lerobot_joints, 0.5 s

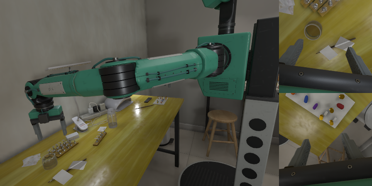R joints 65 57 -69 113 78 -95 -5, 528 -292 889, 0 0 -100, 84 -54 0, 64. L joints 88 69 -95 61 94 -82 -49, 599 690 903, 2 -2 -100, -65 -76 0, 88. Torso joints 602. Base. Camera -62 921 1234, 57 -77 -29, -81 -58 -7
{"right_j1.pos": 65.1, "right_j2.pos": 56.8, "right_j3.pos": -68.8, "right_j4.pos": 112.6, "right_j5.pos": 77.6, "right_j6.pos": -94.9, "right_j7.pos": -4.8, "right_grip.pos": 58, "left_j1.pos": 87.9, "left_j2.pos": 69.4, "left_j3.pos": -95.0, "left_j4.pos": 60.9, "left_j5.pos": 93.8, "left_j6.pos": -82.3, "left_j7.pos": -49.3, "left_grip.pos": 80, "t1.pos": 602.3, "forward.pos": 0.0, "left.pos": 0.0, "turn_left.pos": 0.0}

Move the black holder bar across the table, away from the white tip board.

{"right_j1.pos": 65.4, "right_j2.pos": 56.9, "right_j3.pos": -69.2, "right_j4.pos": 112.7, "right_j5.pos": 77.7, "right_j6.pos": -94.8, "right_j7.pos": -4.7, "right_grip.pos": 58, "left_j1.pos": 82.7, "left_j2.pos": 63.4, "left_j3.pos": -94.5, "left_j4.pos": 45.4, "left_j5.pos": 95.0, "left_j6.pos": -80.4, "left_j7.pos": -67.5, "left_grip.pos": 80, "t1.pos": 602.8, "forward.pos": 0.0, "left.pos": -0.2, "turn_left.pos": 0.0}
